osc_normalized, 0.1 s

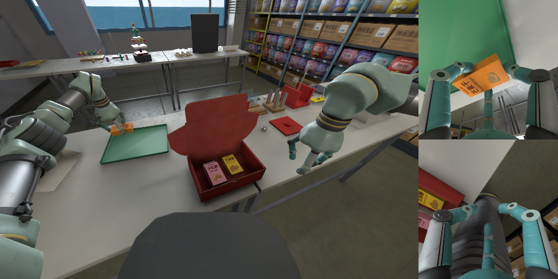R 382 -291 155, -1 0 -100, -89 -46 1, 44, tips 0 -30 146, 26 15 147, -25 15 147. L 663 458 73, 16 6 -99, -34 94 1, 61, tips 0 38 146, 33 -19 146, -33 -19 146. Base. Head 0 42. Camera 110 0 508, 73 0 -68, 0 -100 0

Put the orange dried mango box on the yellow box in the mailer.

[0.000, 0.000, 0.000, 0.000, 0.000, 0.000, 0.38, 0.000, 0.000, 0.000, 0.000, 0.000, 0.000, 0.000, 0.000, 0.000, -0.094, -0.068, 0.011, 0.002, 0.013, -0.071, 0.36, 0.000, 0.000, 0.000, 0.000, 0.000, 0.000, 0.000, 0.000, 0.000, 0.000, 0.000, 0.000, 0.000, 0.000]
